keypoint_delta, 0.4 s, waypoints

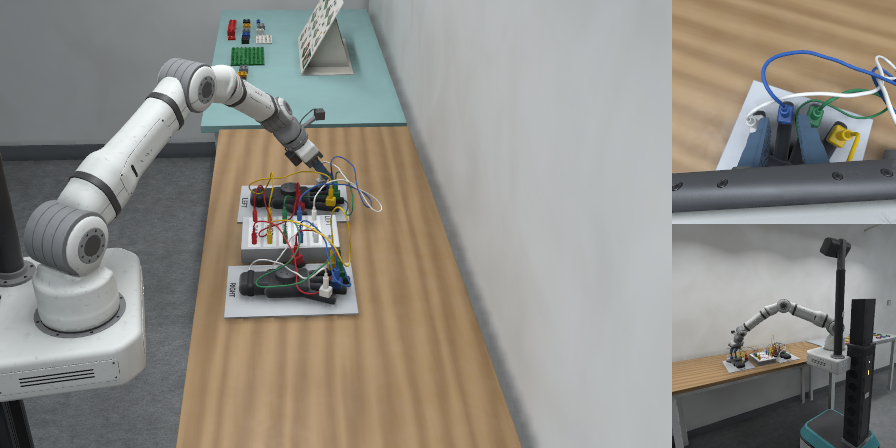R -23 961 1896, 52 82 25, 44 0 -90, 28. Base. Camera 1051, 1 51 86, 100 -1 0

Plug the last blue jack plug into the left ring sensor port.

R453377477500499499500499499
